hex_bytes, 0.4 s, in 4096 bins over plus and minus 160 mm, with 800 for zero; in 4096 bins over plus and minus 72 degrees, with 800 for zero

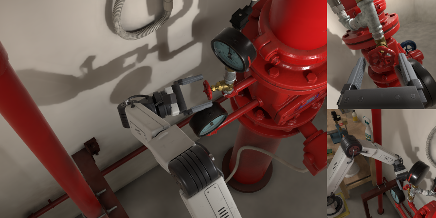R 55 1246 562, 95 0 31, 30 20 -93, 61. Camera 2429, -3 92 38, 100 3 0

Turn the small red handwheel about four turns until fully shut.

90B7C14B4800800800000
